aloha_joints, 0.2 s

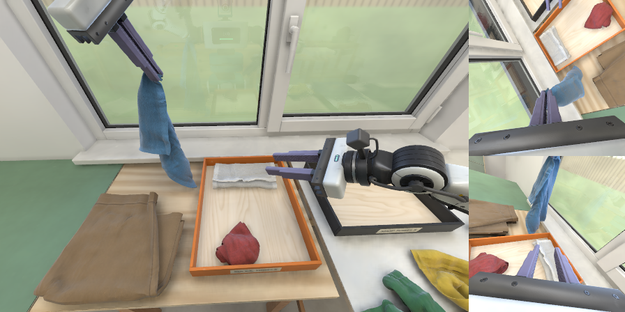R joints 56 70 -61 129 -106 33 -9, 482 -109 215, 54 70 -47, 84 -49 23, 39. L joints 112 38 -74 82 -88 95 -67, 578 187 416, 45 -19 -87, -80 33 -49, 4. Torso joints 294. Base. Head 0 41. Camera 154 0 530, 75 0 -66, 0 -100 0
[1.959, 0.669, -1.285, 1.423, -1.533, 1.655, -1.164, 0.03, 0.978, 1.214, -1.061, 2.246, -1.850, 0.573, -0.154, 0.30, 0.294, 0.000, 0.000, 0.000, 0.001, 0.720]

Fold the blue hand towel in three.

[1.959, 0.670, -1.285, 1.426, -1.534, 1.653, -1.165, 0.00, 0.978, 1.214, -1.061, 2.246, -1.850, 0.573, -0.154, 0.30, 0.294, 0.000, 0.000, 0.000, 0.001, 0.720]
